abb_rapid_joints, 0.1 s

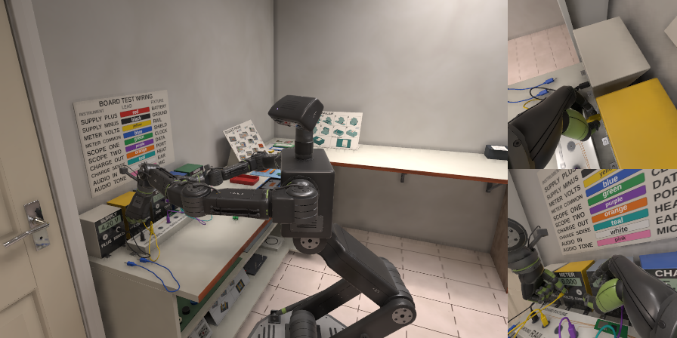R joints 60 58 -71 113 -5 -30 132, 585 -140 137, 51 73 -45, 85 -33 42, 12, tips 15 27 124, 15 66 126, 7 43 74, -10 40 66, -21 39 59. L joints 89 -2 -82 43 65 -84 129, 671 -12 82, 25 -52 -82, -26 -85 46, 1, tips 15 -37 123, 16 -61 126, 6 -45 63, -10 -43 56, -22 -42 51. Torso joints 286. Base. Camera 96 1080 665, 9 -94 -32, -100 -9 -2
T_ROB_R: MoveAbsJ [60.4,57.7,-71.3,112.7,-5.1,-29.9,132.2], vmax, fine, tool0;
T_ROB_R: g_MoveTo 12.5;
T_ROB_R: Set_thumb [14.5,27.1,123.7];
T_ROB_R: Set_index [15.2,66.2,125.6];
T_ROB_R: Set_middle [6.6,43.0,74.2];
T_ROB_R: Set_ring [-10.2,40.4,65.7];
T_ROB_R: Set_little [-21.3,39.2,59.3];
T_ROB_L: MoveAbsJ [89.3,-1.6,-81.9,42.6,65.2,-83.9,129.5], vmax, fine, tool0;
T_ROB_L: g_MoveTo 1.1;
T_ROB_L: Set_thumb [14.9,-36.5,123.2];
T_ROB_L: Set_index [16.3,-60.5,126.4];
T_ROB_L: Set_middle [6.4,-44.9,62.8];
T_ROB_L: Set_ring [-10.2,-42.7,56.1];
T_ROB_L: Set_little [-21.8,-41.7,51.2];
Set_torso [286.1];
Set_base [0.0,0.0,0.0];

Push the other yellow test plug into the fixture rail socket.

T_ROB_R: MoveAbsJ [60.4,57.8,-71.3,112.9,-5.2,-30.0,132.2], vmax, fine, tool0;
T_ROB_R: g_MoveTo 12.6;
T_ROB_R: Set_thumb [14.5,27.2,123.7];
T_ROB_R: Set_index [15.1,65.9,125.6];
T_ROB_R: Set_middle [6.6,43.1,74.4];
T_ROB_R: Set_ring [-10.3,40.3,65.7];
T_ROB_R: Set_little [-20.9,39.3,59.1];
T_ROB_L: MoveAbsJ [89.2,-0.9,-81.8,44.1,65.2,-84.1,130.1], vmax, fine, tool0;
T_ROB_L: g_MoveTo 9.1;
T_ROB_L: Set_thumb [14.9,-28.5,123.2];
T_ROB_L: Set_index [15.4,-66.5,125.4];
T_ROB_L: Set_middle [6.4,-44.9,64.9];
T_ROB_L: Set_ring [-10.2,-41.7,58.1];
T_ROB_L: Set_little [-21.8,-40.7,52.2];
